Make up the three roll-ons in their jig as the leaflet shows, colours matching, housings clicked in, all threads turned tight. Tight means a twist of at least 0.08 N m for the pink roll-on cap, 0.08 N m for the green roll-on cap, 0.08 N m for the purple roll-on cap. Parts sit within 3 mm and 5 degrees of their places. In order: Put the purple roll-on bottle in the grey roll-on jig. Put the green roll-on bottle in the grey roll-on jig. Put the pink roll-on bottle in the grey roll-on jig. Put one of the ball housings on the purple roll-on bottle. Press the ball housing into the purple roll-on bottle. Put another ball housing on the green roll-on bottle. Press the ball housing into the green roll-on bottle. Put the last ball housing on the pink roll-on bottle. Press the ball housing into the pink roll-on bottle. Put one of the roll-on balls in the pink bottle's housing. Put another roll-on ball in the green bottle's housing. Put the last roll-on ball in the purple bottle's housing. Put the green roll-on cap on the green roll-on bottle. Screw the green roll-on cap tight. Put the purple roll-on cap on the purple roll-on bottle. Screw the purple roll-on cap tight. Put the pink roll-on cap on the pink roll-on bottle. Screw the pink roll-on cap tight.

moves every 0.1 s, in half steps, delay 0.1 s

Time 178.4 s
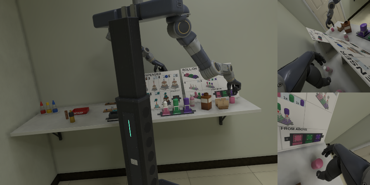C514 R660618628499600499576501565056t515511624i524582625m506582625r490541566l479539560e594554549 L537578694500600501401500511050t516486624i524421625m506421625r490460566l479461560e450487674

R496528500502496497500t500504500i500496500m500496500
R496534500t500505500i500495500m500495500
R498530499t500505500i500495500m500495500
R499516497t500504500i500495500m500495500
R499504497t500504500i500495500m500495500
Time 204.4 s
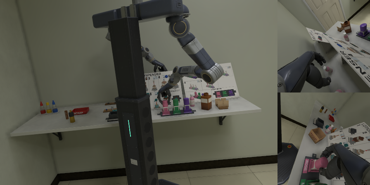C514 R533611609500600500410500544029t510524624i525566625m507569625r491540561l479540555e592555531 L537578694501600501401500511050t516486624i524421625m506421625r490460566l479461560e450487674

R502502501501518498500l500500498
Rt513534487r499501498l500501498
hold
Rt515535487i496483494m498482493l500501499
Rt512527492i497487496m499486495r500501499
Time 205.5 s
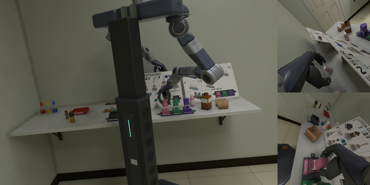C514 R533612609500600500416500554034t508521624i525568625m507571625r491540558l478540552e591556529 L537578694501600501401500511050t516486624i524421625m506421625r490460566l479461560e450487674

R499476497502502501500t505493500i499510500m500507500r500500504l501499505
R499452497500504500500t505495501m499504500r500499504l500500504e496500495
R499434497t504499501i499501500r499501504l500500502e496502500
R499424497t502497500i499503500m499503500r500501504l500500502e498504508
R501428498t501496500i500505500m500505500l501499503e499504511
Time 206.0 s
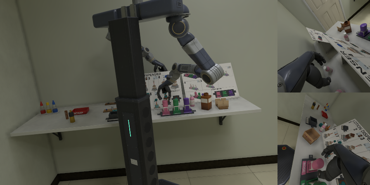C514 R533603609500600500417500556051t514513624i524579625m506579625r490540562l478539556e590555528 L537578694501600501401500511050t516486624i524421625m506421625r490460566l479461560e450487674

R499438497r500500502e495504513
R499452497
R499466497i500501500
R499482497l500501501
hold
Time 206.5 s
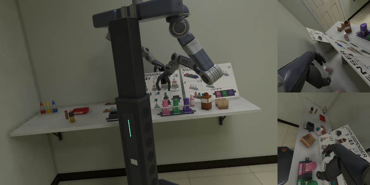C514 R533588609500600500417500556059t514510624i524584625m506584625r490540566l479538559e590556531 L537578694501600501401500511050t516486624i524421625m506421625r490460566l479461560e450487674

R499500497
hold
hold
hold
hold
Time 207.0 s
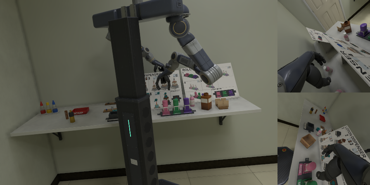C514 R533587609500600500417500556060t514509624i524584625m506584625r490540566l479539560e590556531 L537578694501600501401500511050t516486624i524421625m506421625r490460566l479461560e450487674

hold
hold
hold
hold
hold
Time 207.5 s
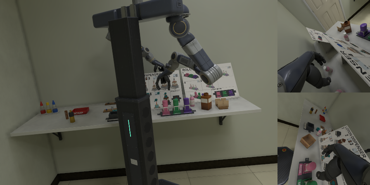C514 R533587609500600500417500556060t514509624i524584625m506584625r490540566l479539560e590556531 L537578694501600501401500511050t516486624i524421625m506421625r490460566l479461560e450487674

done
